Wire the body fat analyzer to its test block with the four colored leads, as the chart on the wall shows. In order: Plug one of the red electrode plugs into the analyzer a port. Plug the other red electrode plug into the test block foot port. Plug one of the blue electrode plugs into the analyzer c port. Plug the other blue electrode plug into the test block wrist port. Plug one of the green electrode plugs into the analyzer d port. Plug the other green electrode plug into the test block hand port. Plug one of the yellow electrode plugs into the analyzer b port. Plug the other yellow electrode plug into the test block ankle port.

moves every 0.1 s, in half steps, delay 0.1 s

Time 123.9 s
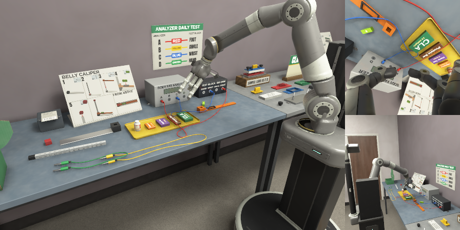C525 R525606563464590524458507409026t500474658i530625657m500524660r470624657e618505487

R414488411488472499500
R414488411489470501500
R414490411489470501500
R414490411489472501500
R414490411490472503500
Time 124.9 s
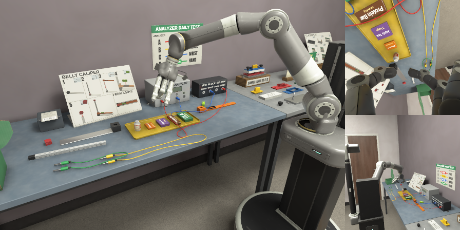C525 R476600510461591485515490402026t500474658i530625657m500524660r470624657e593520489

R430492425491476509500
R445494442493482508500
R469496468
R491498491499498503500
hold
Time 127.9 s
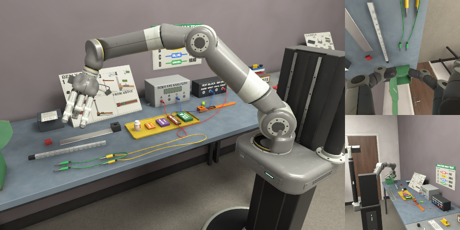C525 R401598456460587472534486407026t500474658i530625657m500524660r470624657e524527454

hold
R496516497
R490536494
R481558489
R478572486
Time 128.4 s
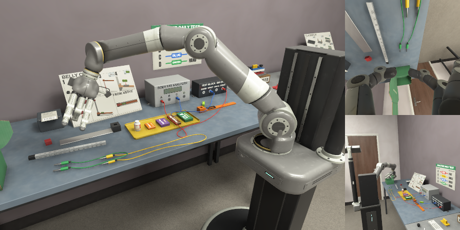C525 R400602456460587472534486407026t500474658i530625657m500524660r470624657e523528455

R475584485
R472592485
R472588485
R478574486
R484554490
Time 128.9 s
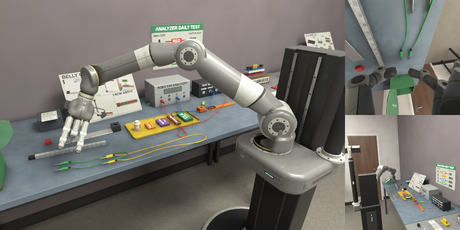C525 R392627452461588472534486407026t500474658i530625657m500524660r470624657e513542455

R489538492
R494520496
hold
hold
hold
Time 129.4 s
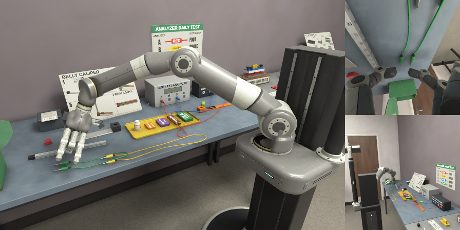C525 R390634450460587472534486407026t500474658i530625657m500524660r470624657e511545455

R500500500
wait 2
R496516497
R492532493
R487544491
R486546489500502500500
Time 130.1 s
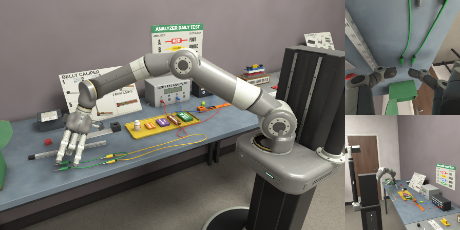C525 R389637450460587472534486407026t500474658i530625657m500524660r470624657e510547455

R489540492
R492528493500500500500
R496520495
R496516495
R498510496
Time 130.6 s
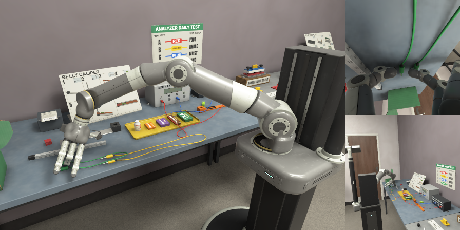C525 R387647448460588473533486407026t500474658i530625657m500524660r470624657e506554454

hold
hold
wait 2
Rt500504500m500496500
Rm500495500
Rt500504500
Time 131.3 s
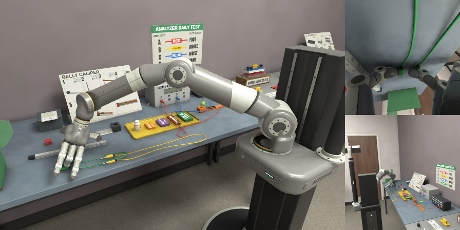C525 R386648447460588473533486407025t500475658i530625657m500523660r470624657e506554454

Rt500503500m500495500
Rt500503500m500495500
Rt500503500m500495500
Rt500504500m500495500
Rt500504500m500495500
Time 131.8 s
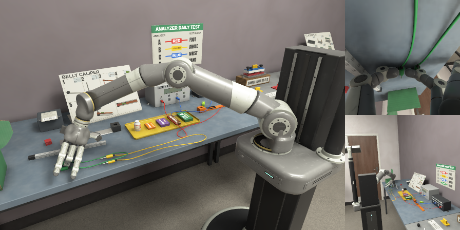C525 R386648447460588473533486407012t500480658i530625657m500515660r470624657e506554454

Rt500504500m500495500
Rt500504500m500495500
Rt500502498i500499501m500495497r500499501
Rt500507495i500496504m500487491r500495504
Rt500513491i500492506m500479485r500493506
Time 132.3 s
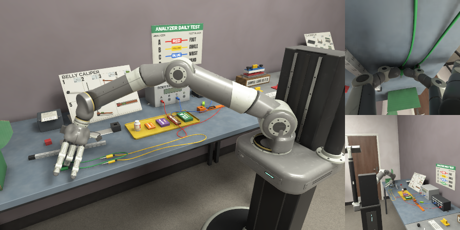C525 R386648447460588473533486407006t500483659i530625657m500512661r470624657e506554454

Rt500514490i500492507m500478484r500492506
Rt500516490i500492506m500476484r500492506
Ri500492506r500492506
Ri500492506r500492505
Rr500492505
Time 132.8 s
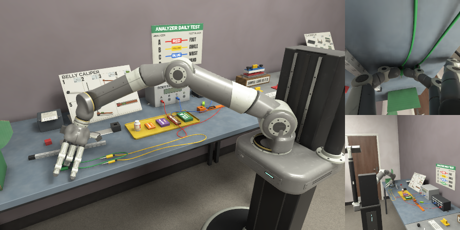C525 R386648447460588473533486407006t500483659i530611668m500512660r470613666e506554454

Rr500492505
R500498500i500499500r500492505
R500490500r500492505
R500480500
R500466500i500495503r500497501
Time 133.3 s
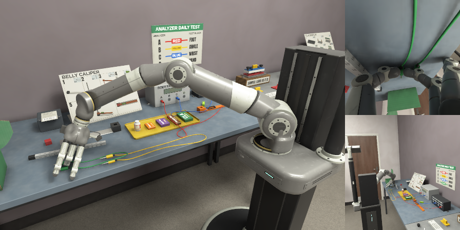C525 R386647447460588473533486407006t500482659i530607670m500511660r470601674e506554454

R504454503i500493504
R518436514504506500500
R536424529509512500500i500496502r500497501
R558416541512516501500e557404474
R570418552513520500500i500497501
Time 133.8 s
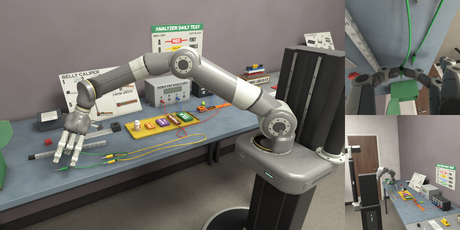C525 R390633451458588477529489405006t500482659i530601674m500511660r470597675e512542453

R576420556516522501500
R577422558519522502500i500497501
R578424560517522503500i500497501
R578426560514522502500
R581434565513522500500
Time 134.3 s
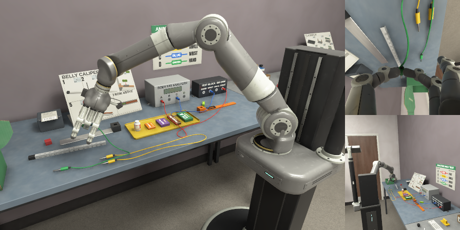C525 R410611467453588499510504401006t500482659i530596676m500511660r470595676e534517445

R584444568511522499500
R588456575505522497500
R588466579502520495500
R588472584500518496500
R588476584500520496500
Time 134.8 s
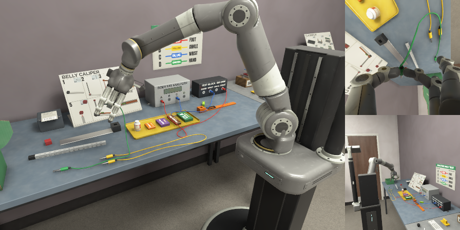C525 R434596487454587514490511401006t500482659i530595676m500511660r470595676e553505443

R591476585499520494500
R589476581499518494500
R592478579500520496500
R597482575500520496500
R602488563500520496500
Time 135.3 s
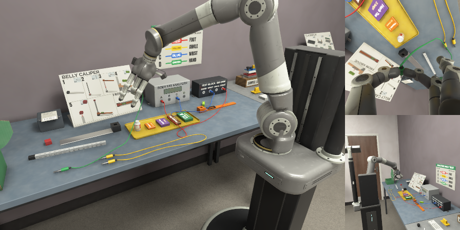C525 R459590510459589522472511404006t500482659i530595676m500511660r470595676e567500445

R609494554499520494500
R615500539497520495500
R618506531497518495500
R621508521496518495500
R622508509492518497500
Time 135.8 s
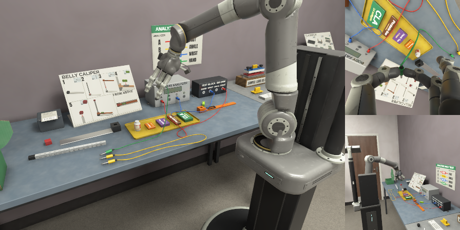C525 R489589524467590527456510411006t500482659i530595676m500511660r470595676e583497443

R621508492488518499500
R620508477484518499500
R617508465480516501500
R608508461479514502500
R576506469483510502500
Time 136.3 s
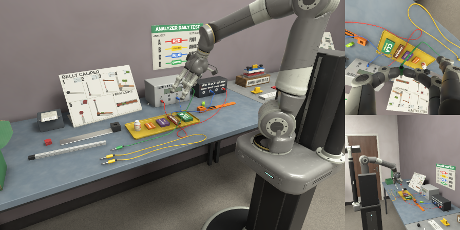C525 R523591521470593521442500419006t500482659i530595676m500511660r470595676e607497437

R547502482489506501500
R532502489492504497500e499500476
R532502489492504497500e478496464
R524502490e477498471
R512502497497502499500e489498487
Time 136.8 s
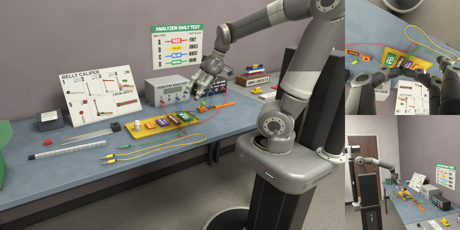C525 R538592515470594513437490423006t500482659i530595676m500511660r470595676e613499428

R502500499
hold
hold
hold
hold
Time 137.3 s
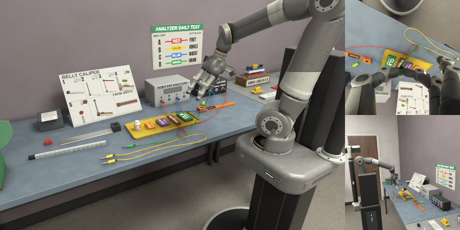C525 R539592514470595512436490424006t500482659i530595676m500511660r470595676e613498427

hold
hold
hold
hold
hold
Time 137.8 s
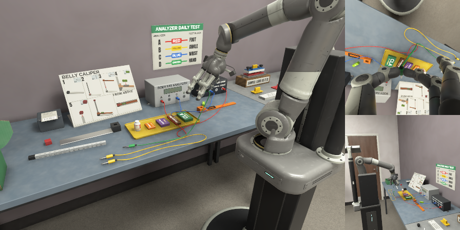C525 R539592514470595512436490424006t500482659i530595676m500511660r470595676e613498427

hold
B494500500
B482500500
R504500503 B468500499
B456500498
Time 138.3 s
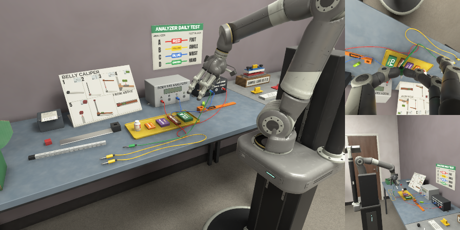C525 R541592516471595513436490424006t500482659i530595676m500511660r470595676e616498429

B448500497
B443500497
B442500497
B446500498
B453500498
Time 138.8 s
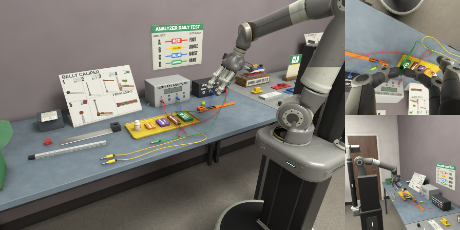C525 R567592530470595513436490424006t500482659i530595676m500511660r470595676e640498443

B464500498
B477500499
B490500500
hold
hold
